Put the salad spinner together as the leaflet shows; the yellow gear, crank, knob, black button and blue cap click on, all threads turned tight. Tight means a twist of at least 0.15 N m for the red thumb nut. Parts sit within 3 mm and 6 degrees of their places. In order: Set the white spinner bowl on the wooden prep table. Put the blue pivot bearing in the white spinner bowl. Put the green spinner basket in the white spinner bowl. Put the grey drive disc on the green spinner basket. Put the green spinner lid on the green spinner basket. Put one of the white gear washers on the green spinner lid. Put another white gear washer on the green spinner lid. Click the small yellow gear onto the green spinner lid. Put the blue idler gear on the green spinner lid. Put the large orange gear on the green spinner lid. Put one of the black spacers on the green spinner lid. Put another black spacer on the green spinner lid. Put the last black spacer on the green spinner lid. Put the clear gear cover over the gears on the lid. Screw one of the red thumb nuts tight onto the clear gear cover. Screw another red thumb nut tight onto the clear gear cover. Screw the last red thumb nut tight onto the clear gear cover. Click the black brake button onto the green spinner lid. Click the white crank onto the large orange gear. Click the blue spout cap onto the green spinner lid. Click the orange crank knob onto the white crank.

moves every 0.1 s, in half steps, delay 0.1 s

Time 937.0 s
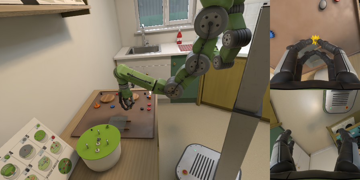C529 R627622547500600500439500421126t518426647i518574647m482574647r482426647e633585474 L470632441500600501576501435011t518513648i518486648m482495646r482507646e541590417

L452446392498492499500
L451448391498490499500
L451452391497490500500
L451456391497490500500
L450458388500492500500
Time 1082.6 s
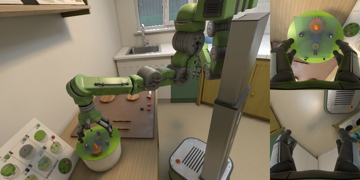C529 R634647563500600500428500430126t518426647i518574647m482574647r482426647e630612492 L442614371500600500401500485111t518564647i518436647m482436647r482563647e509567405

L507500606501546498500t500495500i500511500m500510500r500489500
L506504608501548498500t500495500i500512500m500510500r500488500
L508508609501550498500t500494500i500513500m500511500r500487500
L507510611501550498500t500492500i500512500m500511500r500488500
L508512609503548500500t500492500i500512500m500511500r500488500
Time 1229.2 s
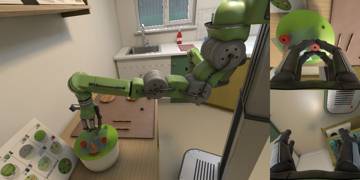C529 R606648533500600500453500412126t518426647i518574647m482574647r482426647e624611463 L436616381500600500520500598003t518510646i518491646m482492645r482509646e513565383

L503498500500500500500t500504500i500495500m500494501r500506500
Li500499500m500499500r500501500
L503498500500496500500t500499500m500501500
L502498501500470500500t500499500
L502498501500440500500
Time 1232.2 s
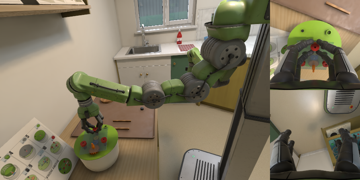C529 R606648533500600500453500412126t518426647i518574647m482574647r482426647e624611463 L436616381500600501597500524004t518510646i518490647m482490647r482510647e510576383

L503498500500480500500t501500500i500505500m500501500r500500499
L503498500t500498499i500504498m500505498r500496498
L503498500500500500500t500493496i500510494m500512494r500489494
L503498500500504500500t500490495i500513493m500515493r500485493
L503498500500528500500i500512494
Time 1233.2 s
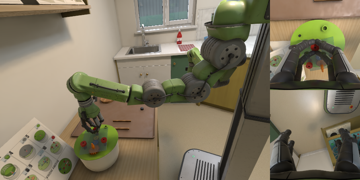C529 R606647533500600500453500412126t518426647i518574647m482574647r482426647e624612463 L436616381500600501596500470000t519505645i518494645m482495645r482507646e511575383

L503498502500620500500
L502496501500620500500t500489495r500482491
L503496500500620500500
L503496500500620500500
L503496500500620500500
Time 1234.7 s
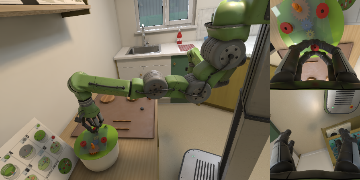C529 R606648533500600500453500412126t518426647i518574647m482574647r482426647e624612464 L436616381500600500407500538000t519505645i518494645m482495645r482506645e513565383

L502496501500620500500
L504496501500620500500e500498500
L503496500502620501500r500482491
Re499498502 L503498500502606501500t500494496i500512494m500511494r500487494e500506500
L502496501500586500500t500503499i500501498m500499499r500499498
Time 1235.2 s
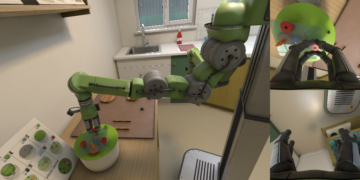C529 R606648533500600500453500412126t518426647i518574647m482574647r482426647e624612464 L436616381500600500488500599000t519505645i518494645m482495645r482506646e513565383

L503498502500552500500t500509501i500492501m500491501r500508501
L502496501499522502500t500509501i500491501m500490501r500509501
Lt500507502i500491502m500490502
L503498500500500500500i500495501m500493502
Li500498500m500498500
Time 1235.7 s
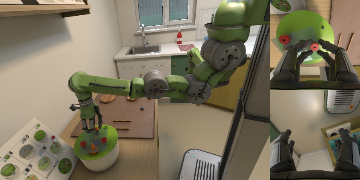C529 R606648533500600500453500412126t518426647i518574647m482574647r482426647e624612464 L436616381499600500520501598014t519515647i518485647m482485646r482515646e513565383

L503498500500496500500
L503498500500470500500m500501500
L503498500500440500500
L503498500500410500500
L502498501500390500500
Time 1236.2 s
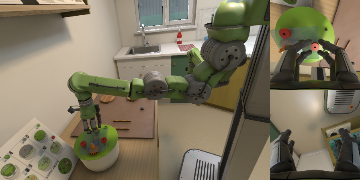C529 R606648533500600500453500412126t518426647i518574647m482574647r482426647e624612464 L436616381500600500491500600016t519516647i518484646m482484647r482516647e513566383

L503500500500382500500
L503498500500380500500
L503498500500382500500
L502498501500382500500
L503498502500380500500
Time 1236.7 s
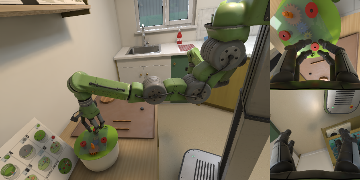C529 R606648533500600500453500412126t518426647i518574647m482574647r482426647e624612464 L436616381500600500409500542016t519516647i518484646m482484647r482516647e512571383

L503498500500380500500
L503498500500382500500
L503498500500382500500e494508501
L503498500498380499500e497498500
L503498500500380500500
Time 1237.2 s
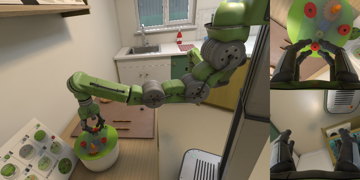C529 R606648533500600500453500412126t518426647i518574647m482574647r482426647e624612464 L436616381500600500420500440016t519516647i518484646m482484647r482516647e510576383

L502498501500380500500e497500500
L502498501500380500500e500496500
L503498500500380500500e500494500
L504500501500380500500
L503496500500380500500e497502498
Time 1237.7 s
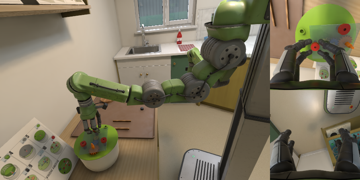C529 R606648533500600500453500412126t518426647i518574647m482574647r482426647e624612463 L437616381501600500515500401016t519516647i518484646m482484647r482516647e510576383

L503498500500380500500e498500499
L503498500500380500500e498498499
L503498500500380500500t500497500i500502500m500503500r500498500e498504499
L503496500500380500500t500494500i500504500m500505500r500495500e498502499
L503498500500382500500t500494500i500504500m500505500e500502500
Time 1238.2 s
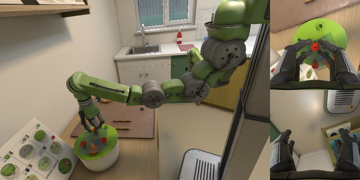C529 R606648533500600500453500412126t518426647i518574647m482574647r482426647e624612463 L436616381500600500594500466013t519514647i518485646m482486647r482515647e510576383

L504498501500394500500t500494500i500504500m500506500r500495500e502500501
L504500501500412500500t500494500i500504500m500506500r500495500
L502498501499448502500t500495500i500504500m500506500r500495500
L502498501499480502500t500499499i500505500m500501499r500495500
Li500505500
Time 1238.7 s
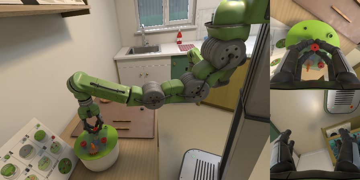C529 R606648533500600500453500412126t518426647i518574647m482574647r482426647e624612463 L436616381500600500593500538000t519506648i518491647m482492648r482509647e510577383

Lt499498499i500503500m500503499r500498499
L503498500500504500500t499493497i500507496m500511496r500491495
L503498500500528500500t500488495i500514493m500518493r500484492
L503498500502560501500t500484493i500519490m500522489r500479489
L503496500502590501500m500521489r500481490
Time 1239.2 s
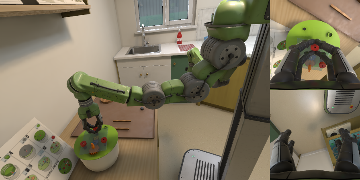C529 R606648533500600500453500412126t518426647i518574647m482574647r482426647e624612463 L436616381500600500597500525000t519505646i518493646m482494647r482505646e510577383

L503496500500608500500t499487493
Re499502502 L502496501500618500500t499487493e503470502
L502496501500620500500i500519490
L502496501500620500500
L503498500499620502500
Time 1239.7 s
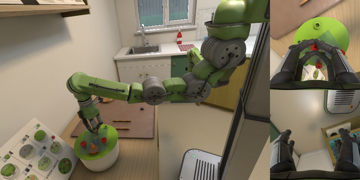C529 R606648533500600500453500412126t518426647i518574647m482574647r482426647e624612464 L436616381501600501574500433000t519503646i518493646m482498645r482504646e511572383

L503496500499620502500
L503496500500620500500r500481490
L503498502500620500500
L503498500500620500500
L503498500500620500500
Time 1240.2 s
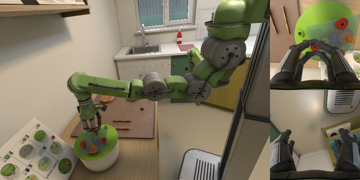C529 R606648533500600500453500412126t518426647i518574647m482574647r482426647e624612464 L437616381500600500476500403000t519501645i518495645m482499644r482506647e512567383

L503498500500620500500e499496502
L502498501500620500500i500517491
L502498501500620500500m500515492e499502502
L502498501500620500500e502504501
L503498500499620502500
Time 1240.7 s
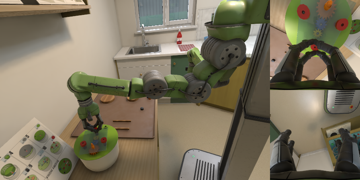C529 R606648533500600500453500412126t518426647i518574647m482574647r482426647e624612464 L436616381501600500403501475000t519500644i518493646m482499644r482507647e512565383

L503498500500620500500e502500501
L503498500500620500500e500504500
L503498500500620500500e500504500
L503500500500620500500
L503500500500620500500e500502500
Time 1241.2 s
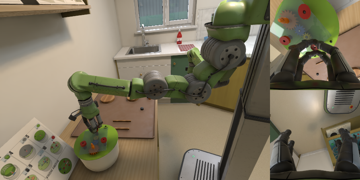C529 R606648533500600500453500412126t518426647i518574647m482574647r482426647e624612464 L437616381500600499432501573000t519499644i518492647m482500644r482507647e513565383

L503500500502618501500
Re499498502 L503500500502606501500t500496497i500515492m500509495r500484491e498508499
L503500500500588500500t500507501i500503497m500496500r500496496
L502500501500554500500t500515502i500494499m500486502r500505498
Lt500514503i500493500m500485503r500506499
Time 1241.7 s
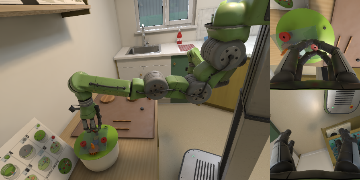C529 R606648533500600500453500412126t518426647i518574647m482574647r482426647e624612464 L437616381500600500516500599000t519503644i518491646m482498643r482510647e513565383

Lt500510502m500487503
Lm500490503
Lm500497501
hold
L503498500500486500500m500502499
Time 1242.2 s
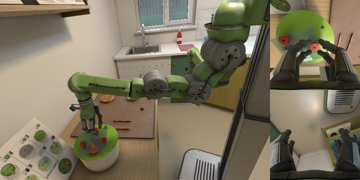C529 R606648533500600500453500412126t518426647i518574647m482574647r482426647e624612464 L436616381500600500520500598015t519516647i518485646m482483647r482515647e513565383

L503498500500458500500
L503498500500428500500m500501500
L503498500500402500500
L503498500500390500500
L503498500500386500500
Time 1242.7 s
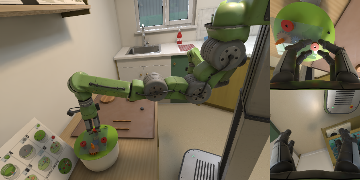C529 R606648533500600500453500412126t518426647i518574647m482574647r482426647e624612464 L436616381500600500464500593015t519516647i518485646m482484647r482515647e513567383

L502498501500384500500
L503498502500384500500
L503498500498384499500
L503498500498386499500
L502498501500386500500t500505500i500495500m500495500r500505500
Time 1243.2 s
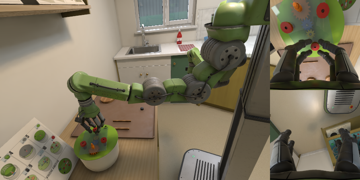C529 R606648533500600500453500412126t518426647i518574647m482574647r482426647e624612464 L437616381500600499401500517015t519516647i518485646m482484647r482515647e511573383

L502498501500386500500t500508500i500492500m500492500r500508500
L503498500500392500500e496506499
L503498500500406500500
L500496503500432500500e496494502
L491492509500466500500
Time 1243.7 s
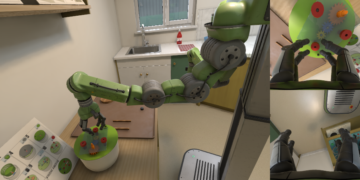C529 R606648533500600500453500412126t518426647i518574647m482574647r482426647e624612464 L436616381501600500428500431030t519523647i518477646m482477647r482523647e510576383

L487492515
L487494515
L490494510
hold
hold
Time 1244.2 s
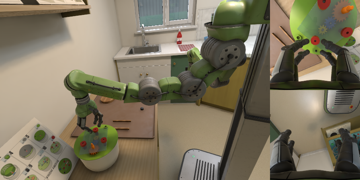C529 R606648533500600500453500412126t518426647i518574647m482574647r482426647e624612464 L433615384501600500434501425031t519524647i518477646m482476647r482523647e507573384

hold
hold
hold
hold
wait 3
L506498502499514502500
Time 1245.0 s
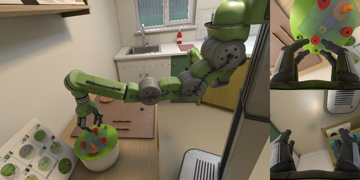C529 R606648533500600500453500412126t518426647i518574647m482574647r482426647e624612464 L433615384501600500434500425031t519524647i518477646m482476647r482523647e507573384

L506498505500526503500t500497500i500502500m500503500r500497500
L505500504500522503500t500495500i500505500m500506500r500495500
Lt500495500r500495500
L503498500t500495500i500505500m500506500r500495500
Lt500495500i500505500m500506500r500495500
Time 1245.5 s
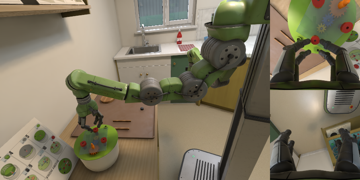C529 R606648533500600500453500412126t518426647i518574647m482574647r482426647e624612464 L433615385499600500425499434022t519519647i518481646m482482647r482519647e508574385

Lt499500500i500505500m500506500r500495500
Li500499500m500506500r500495500
Li500499500m500506500r500495500
Lm500506500r500495500
Lm500506500r500495500
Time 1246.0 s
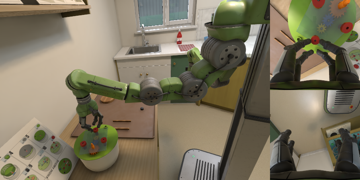C529 R606648533500600500453500412126t518426647i518574647m482574647r482426647e624612464 L433615385499600500425499434021t518518647i518482647m482490647r482512647e508573385

Lm500505500r500495500
Lr500495500
Lt501493498i500510497m500509495r500492496
hold
Lt500493498i500510497m500510495r500492496
Lr500491496
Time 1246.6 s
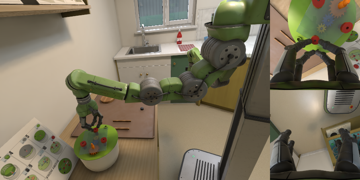C529 R606648533500600500453500412126t518426647i518574647m482574647r482426647e624612464 L433615385499600500425499434013t519514646i518485646m482495646r482507646e508573385

Lt500496498i500508497m500511495r500490495
L503502500500504500500t500495498i500510496m500512494r500488495
L504506501500516500500t500494498i500511496m500513494r500487494
L506510502500532500500t500493497i500512495m500514493r500486493
L508512503500540500500t500492497i500514494m500516492r500485493
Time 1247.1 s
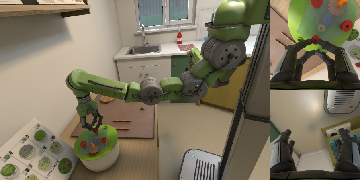C529 R606648533500600500453500412126t518426647i518574647m482574647r482426647e624612464 L434615385499600500420499440011t519513645i518486646m482496646r482507646e508573385

L509512501501542498500i500515494m500517492r500484492
L507514500501542498500t499490496i500516493m500518490r500483491
L507516500501542498500i500517493m500519490r500481491
L508516499501542498500t499489496i500519492m500520489r500480490
L508516499501542498500t500488495i500520491m500521488r500479489
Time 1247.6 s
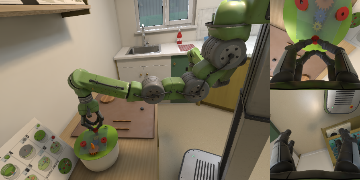C529 R606648534500600500453500412126t518426647i518574647m482574647r482426647e624612464 L435615386499600500404499473011t519513645i518486645m482496646r482507646e510572385

L508516499501542498500t500487494i500521490m500522487r500478488
L508516499501542498500i500523490m500524486r500477487
L510516497501542498500t499486493i500524489m500525485r500476486
L508516496503542500500t499485493i500525488m500526484r500475485
L508516496503542500500t499484492i500526487m500527483r500473484
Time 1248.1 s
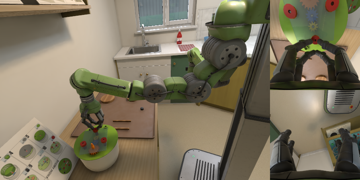C529 R606648534500600500453500412126t518426647i518574647m482574647r482426647e624612464 L437615386499600499400499509011t519513645i518486645m482496646r482506646e512571385

L508516496501542498500
L506516495501542498500t499482491i500528485m500529481r500472482
L506516495501542498500i500529485r500471482
L506516495501542498500t499481491i500530484m500531480r500469481
L506516495502542497500t499480490i500531483m500532479r500469480
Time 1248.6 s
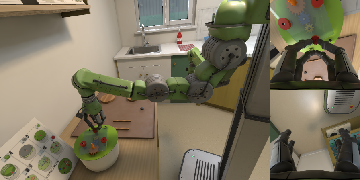C529 R607648534500600500453500412126t518426647i518574647m482574647r482426647e624612464 L439615385499600499410499544010t519513645i518486645m482496646r482506646e514571385

L505516494502544497500t499479489i500532482m500533477r500468479
L505516494501544498500i500533481m500533476r500467477
L506516492501544498500t499478488i500535480m500534475r500466476
L505514494502542497500t499477487i500535479m500535474r500465475
L503516492502542497500t499476487i500535479m500536473r500464475
